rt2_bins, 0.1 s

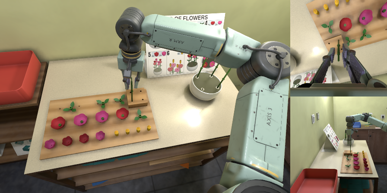R 628 277 155, 0 0 -100, 0 100 0, 22. Base. Camera 229 197 629, 59 3 -81, 13 -99 6

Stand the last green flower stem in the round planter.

0 128 128 128 128 128 128 255 128 128 128
